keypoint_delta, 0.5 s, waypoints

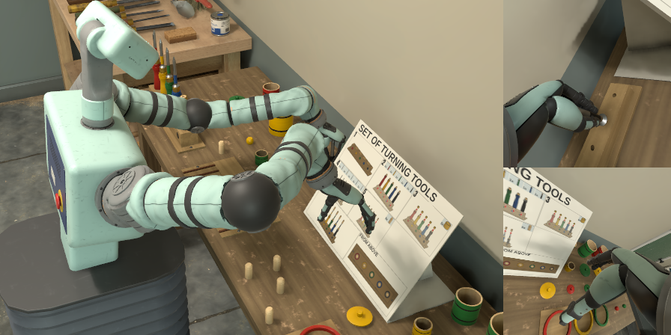R 191 881 1040, 0 100 0, 96 0 -27, 81, tips 13 -10 103, 18 89 104, 3 90 105. L 228 1070 1545, 0 100 0, -100 0 7, 4, tips 12 -29 105, 20 -46 106, 5 -46 106. Base. Camera 1146, 0 58 81, 100 0 0

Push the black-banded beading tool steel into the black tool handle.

R500500500t500500500 L500500500505501500496501500t502484495i499505497m499505496 B500500500
